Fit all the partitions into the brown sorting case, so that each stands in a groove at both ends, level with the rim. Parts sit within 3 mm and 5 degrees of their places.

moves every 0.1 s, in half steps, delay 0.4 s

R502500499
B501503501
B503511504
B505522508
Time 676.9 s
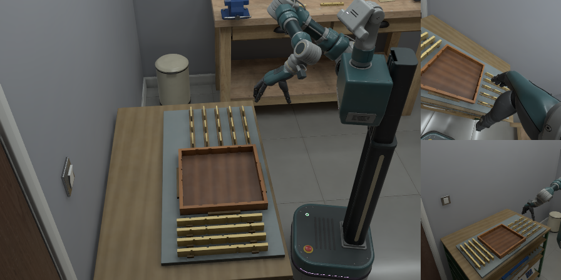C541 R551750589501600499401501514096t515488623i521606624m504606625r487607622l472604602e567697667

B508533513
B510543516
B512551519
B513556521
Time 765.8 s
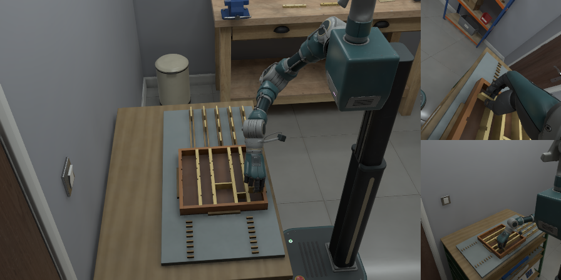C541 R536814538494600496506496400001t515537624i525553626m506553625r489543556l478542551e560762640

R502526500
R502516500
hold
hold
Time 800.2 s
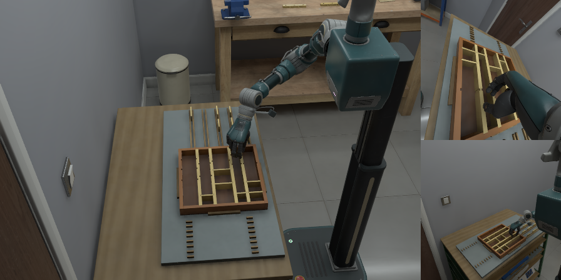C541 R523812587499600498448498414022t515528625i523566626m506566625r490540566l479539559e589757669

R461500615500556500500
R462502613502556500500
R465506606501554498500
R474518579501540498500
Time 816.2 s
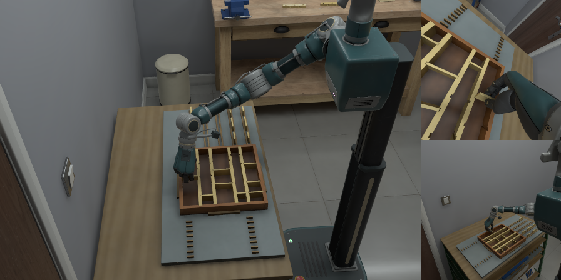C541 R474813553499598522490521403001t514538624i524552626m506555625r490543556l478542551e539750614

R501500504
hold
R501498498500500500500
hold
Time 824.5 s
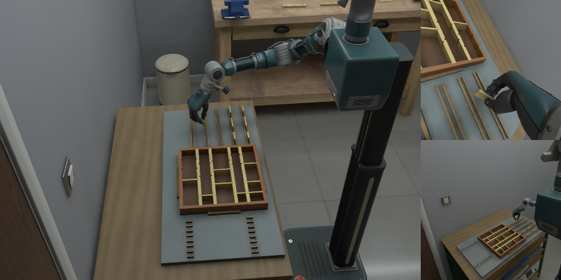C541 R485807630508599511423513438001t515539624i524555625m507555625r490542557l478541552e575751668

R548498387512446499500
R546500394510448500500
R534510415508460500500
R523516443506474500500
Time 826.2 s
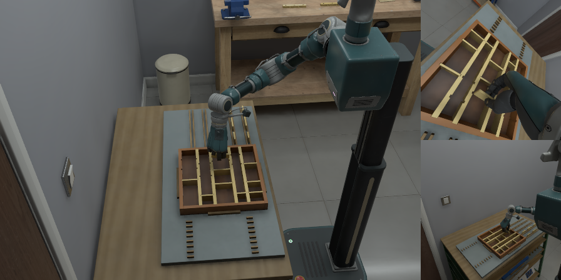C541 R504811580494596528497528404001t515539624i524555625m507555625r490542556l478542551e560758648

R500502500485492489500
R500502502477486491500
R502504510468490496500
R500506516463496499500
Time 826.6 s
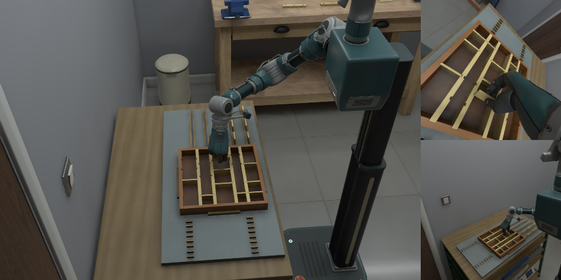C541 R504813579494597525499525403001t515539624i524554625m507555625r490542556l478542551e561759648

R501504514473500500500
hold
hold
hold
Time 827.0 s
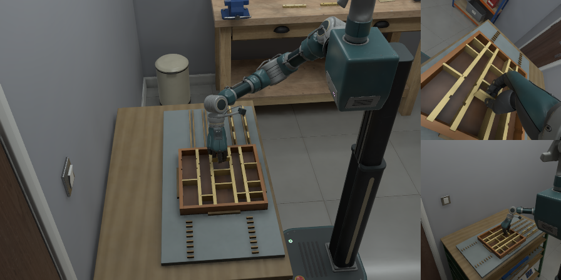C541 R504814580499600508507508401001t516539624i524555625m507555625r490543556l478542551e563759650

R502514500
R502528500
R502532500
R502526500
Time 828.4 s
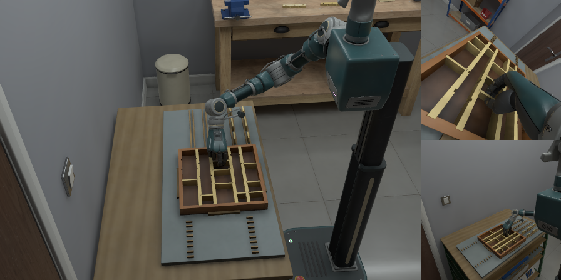C541 R504821581499600496507496400001t516539624i524555625m507555625r490543556l478542551e567762650

Rt500492500i500508500m500509500r500499504l501498502
Rl501497503
R501482498m499505500r500498507l500498505
R502458500
R507450513500514500500r499501503l500500502
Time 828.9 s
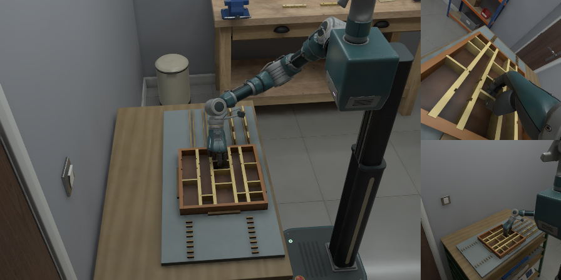C541 R504821581499600496507496400008t515536624i524559625m507559625r490543556l478542551e567762650

R516460529500536500500r500500502l501500502
R521478542500550500500r500500502
R522490548500556498500l500500502
R522498548500558498500l500500502
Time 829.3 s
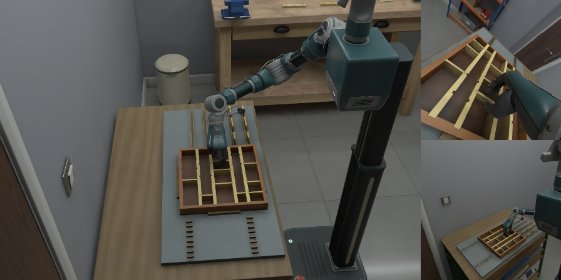C541 R504815582498600496506496400021t515529624i524565625m506565626r490541563l478539556e566760651

R520500549502558500500r500499501
R520500549501558498500
R520500549500558498500
R522500548500558498500
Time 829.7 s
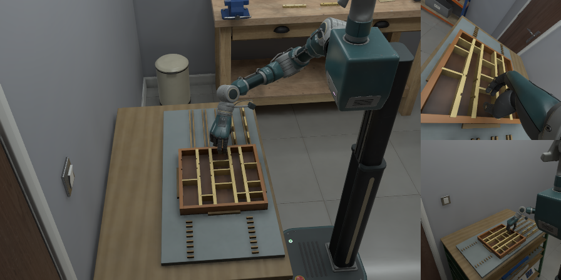C541 R508811592498600497469497405021t515529624i524565625m506565626r490541565l479539558e578759662

R522500548501558498500
R520500549501558498500
R520500549500558498500
R521500550500558498500
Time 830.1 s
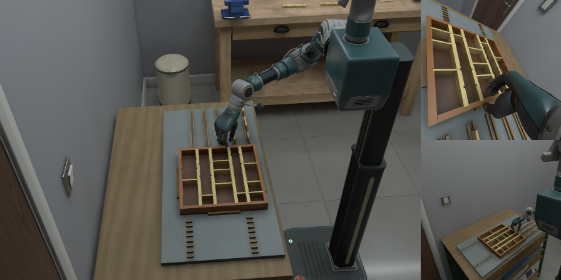C541 R512811603498600499431498427021t515529624i524565625m506565626r490540566l479539559e592757669

R520502549501556498500
R518512539501546498500
R513526526502532500500
R507526513502518500500
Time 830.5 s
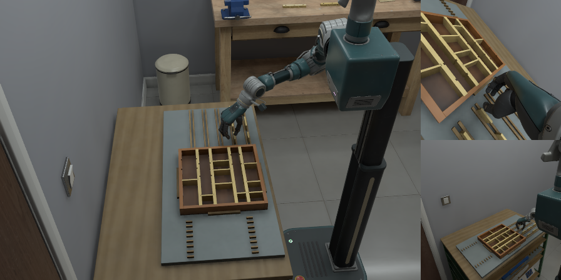C541 R516811614499600499407499463021t515529624i524565625m506565626r490540566l479539559e607760668

hold
hold
hold
R501500498
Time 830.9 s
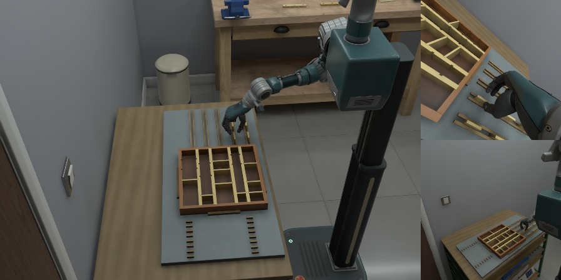C541 R519815621500600500400500492021t515529624i524565625m506565626r490540566l479539559e617764661

hold
hold
R499500496
hold
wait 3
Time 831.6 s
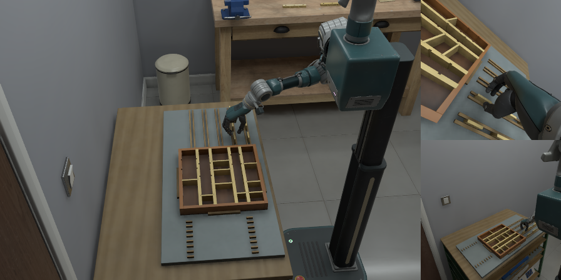C541 R519816622500600500400500493021t515529624i524565625m506565626r490540566l479539559e618765660

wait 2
R501520498t500505500i500495500m500494500
R501538496
R501532496i500495500m500494500
R501516496t499504500i500494500m500494500
R501506498t499504500i500495500m500494500
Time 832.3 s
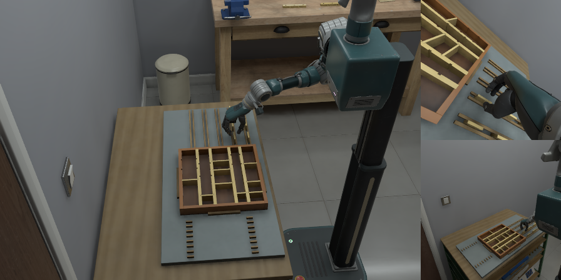C541 R519816621500600500400500493021t515529624i524565625m506565626r490540566l479539559e618766660

Rt500504500i500494500m500494500
Rt500504500i500494500m500494500
Rt500503499i499498499m500498498
Rt501510497i498497498m499496497r500500498l500500499
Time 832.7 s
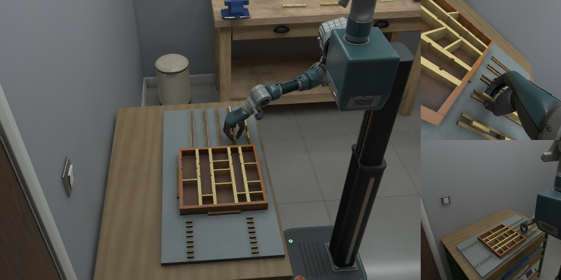C541 R519822621500600500400500493008t515535624i524558626m506557626r490540566l479539559e618767658

Rt502516494i498495497m499493496r500500497l501500497
Rt502517493i498493497m499492496
Rt502517494i499492497m500491496r500500497l501501497
R501496498t502516494r500500497l501501497
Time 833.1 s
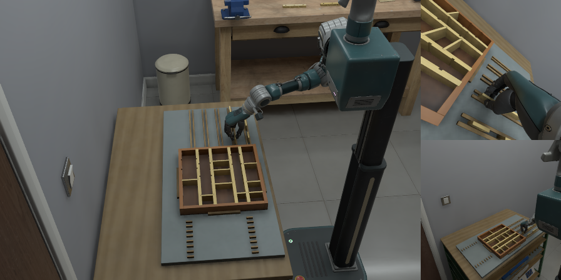C541 R519822621500600500400500493003t515536625i524554626m507554626r490540566l479539559e618767658

R501476498
R501452496500498500500i498492497m499490495r500500497l500500498
R493434479501486498500
R481430457503472495500t501516494r500501497l500500498
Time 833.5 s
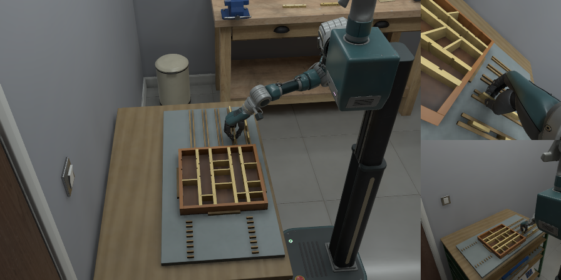C541 R519822621500600500400500493001t515538624i524554625m507554626r490540562l479539556e618767658

R467454436504460493500
R462482421506450490500
R460496415508446490500r499501499l500501499e401506482
R460500413508444492500
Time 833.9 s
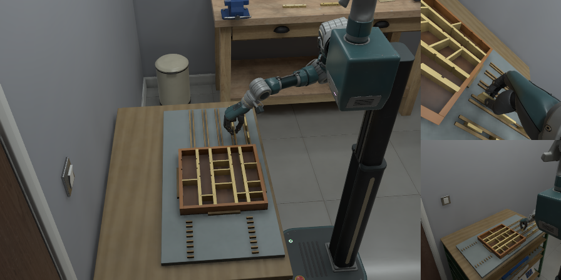C541 R518811618501600501401501486001t515538624i524554625m507554626r490540559l479540553e615765661

R461500411509444494500
R462498413509446496500r500501499l500501499
R464498414509446496500
R464498414510446498500
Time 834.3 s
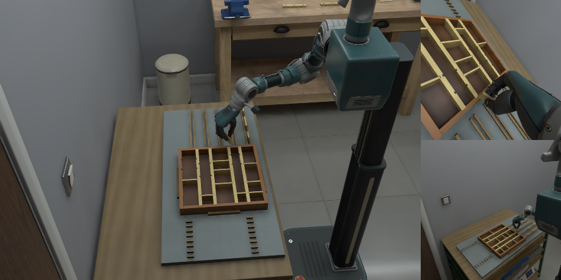C541 R510808602507600507413509451001t515538624i524554625m507554626r490541557l479540552e595765660

R464498414510446498500
R464498414512446499500
R464498414513446501500
R467502419511448501500
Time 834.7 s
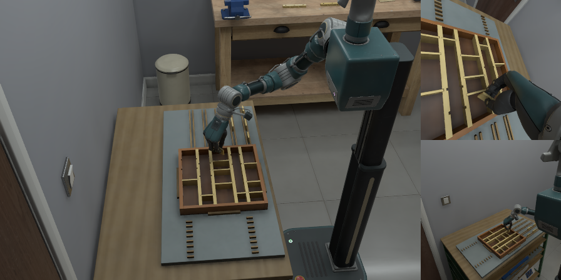C541 R501808584506598517441517422001t515538624i524554625m507554626r490542556l478542551e574765650

R476510438507460502500
R486516460504474501500
R496512483502488501500
hold
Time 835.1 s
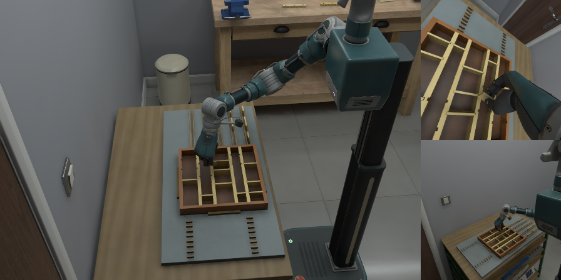C541 R492808566498596527476526406001t515538624i524554625m507554626r490542556l478542551e556761635

R502500500
hold
hold
hold
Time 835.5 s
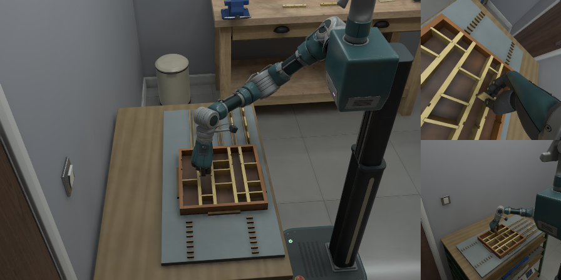C541 R489810559493595529492529404001t515538624i524554625m507554626r490542556l478542551e549758625

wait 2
R504510499496496501500
R504518499493494504500
R507516494
R506506490498498500500
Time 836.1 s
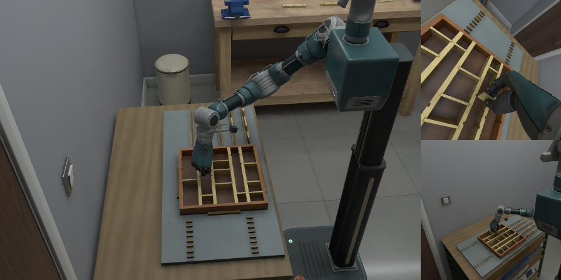C541 R489810559492595529492528404001t515538624i524554625m507554626r490542556l478542551e549759625

R504502491496500493500
R500502498492498485500i498494497r500501500
R499502502486486485500
R501502504477478489500
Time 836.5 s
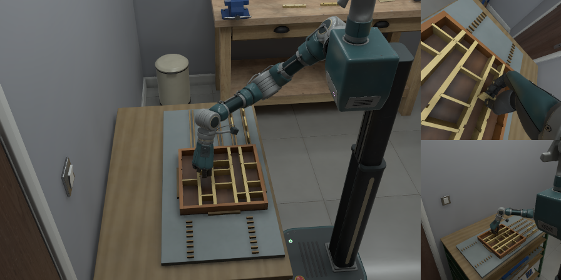C541 R489813559490596525494525403001t515538624i524554625m507554626r490542556l478542551e551760626

R502504510466484496500
R500506516460494498500
R499504513473500499500
Ri499493498m498489494
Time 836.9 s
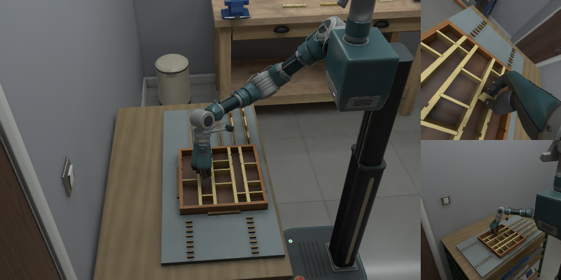C541 R489814558498599517503517401001t515538624i523554625m507554626r490543556l478542551e549759625

hold
hold
hold
R502512500
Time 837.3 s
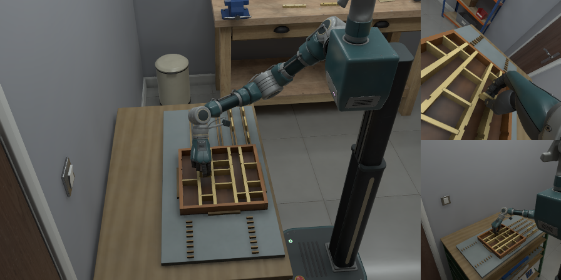C541 R489815560499600495507495400001t515538624i523554625m507554626r490543556l478542551e553761628

R502526500
R504532499
R502528500
R502516500
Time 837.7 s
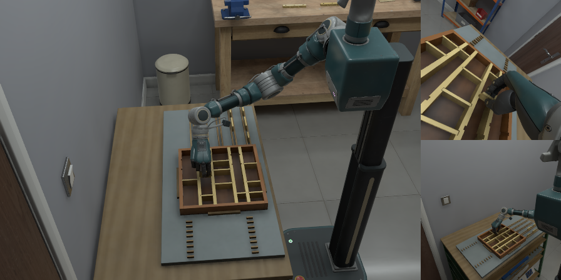C541 R489815560499600495507495400001t515538624i524554625m507554625r490543556l478542551e553761628

R502504500500500502500
hold
hold
R502500500t501508498i499497499m499495498
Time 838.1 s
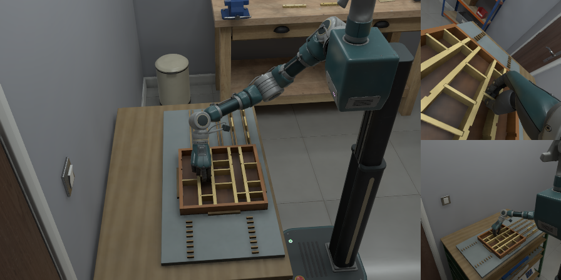C541 R489821560499600495507495400001t515538624i524554625m507554625r490543556l478542551e553762626

Rt500499500i500499500m500499500
Ri500501500m500501500
R502500500t500499500i500502500m500502500
Rt500499500i500503500m500502500
Rt500498500i500503500m500503500
Rt500491500i500509500m500510499r500498503l500499503
Rt500493500m500509499r500497504
R504496499r500498506l501498506
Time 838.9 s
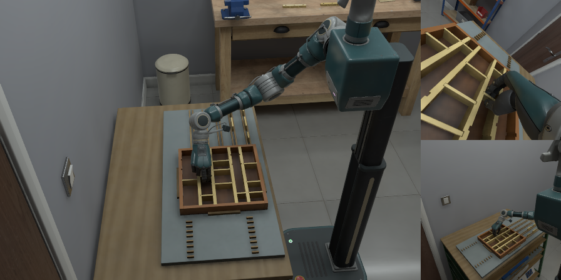C541 R489821560499600495507495400005t515536624i524556626m507556626r490543556l478542551e553762626

Ri500502500l500499504
Rl500500502
Rr500500502l500500502
Rr500500502
